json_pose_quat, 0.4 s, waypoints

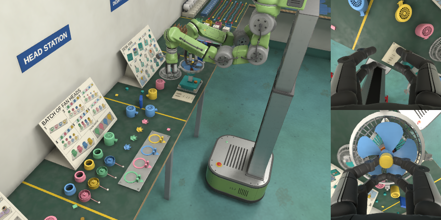R 481 -11 187, 4 -2 -100, -68 73 -4, 20, tips 18 -17 146, 18 19 146, -18 6 142, -18 -5 141. L 526 215 219, 0 0 -100, 50 -87 0, 39, tips 18 28 146, 18 -27 147, -18 -28 146, -18 28 147. Base. Camera 3 1636 1197, 28 -72 -64, -92 -38 3
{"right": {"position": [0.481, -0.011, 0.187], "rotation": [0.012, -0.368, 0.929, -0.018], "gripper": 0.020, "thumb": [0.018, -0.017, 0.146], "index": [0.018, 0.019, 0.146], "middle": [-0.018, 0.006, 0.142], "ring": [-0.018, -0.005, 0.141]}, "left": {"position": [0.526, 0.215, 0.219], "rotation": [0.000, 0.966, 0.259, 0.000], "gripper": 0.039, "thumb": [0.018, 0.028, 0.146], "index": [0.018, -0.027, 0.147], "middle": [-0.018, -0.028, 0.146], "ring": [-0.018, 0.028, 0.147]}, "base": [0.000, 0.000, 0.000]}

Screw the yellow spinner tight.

{"right": {"position": [0.484, -0.026, 0.187], "rotation": [0.003, 0.052, 0.998, -0.020], "gripper": 0.005, "thumb": [0.018, 0.004, 0.136], "index": [0.018, -0.013, 0.131], "middle": [-0.018, -0.011, 0.133], "ring": [-0.018, 0.012, 0.132]}, "left": {"thumb": [0.018, 0.027, 0.147], "ring": [-0.018, 0.028, 0.146]}}
